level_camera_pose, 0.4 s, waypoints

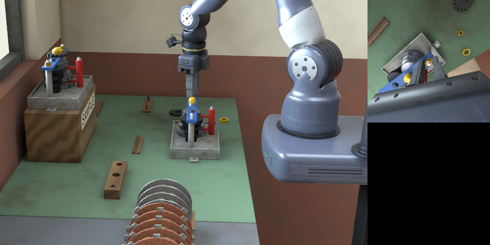R 35 541 1646, 0 100 1, 40 -1 92, 21. Camera 669, 1 36 93, 100 -2 0
R509635661500600501540499592021

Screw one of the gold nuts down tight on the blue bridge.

R509635661499600501536500593008
